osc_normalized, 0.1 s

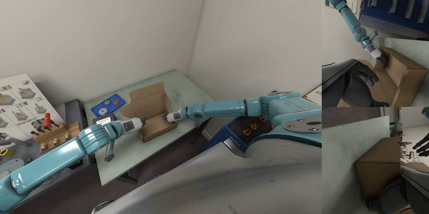R 445 -246 18, 67 -2 -74, 5 100 1, 4, tips 14 35 124, 20 53 123, 4 55 123. L 407 -30 142, 58 -10 -81, 6 100 -7, 51, tips 15 -14 124, 21 -80 125, 4 -80 125. Base. Head -26 52. Camera 115 -32 615, 56 -27 -79, -43 -90 0

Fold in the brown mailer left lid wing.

[0.000, 0.000, 0.000, 0.000, 0.000, 0.000, 1.00, 0.000, 0.000, 0.000, 0.000, 0.000, 0.000, 0.000, 0.000, 0.000, 0.048, 0.024, 0.071, -0.037, 0.076, -0.092, -0.18, -0.001, 0.011, 0.000, 0.000, -0.012, 0.000, 0.000, -0.012, 0.000, 0.000, 0.000, 0.000, 0.000, 0.000]
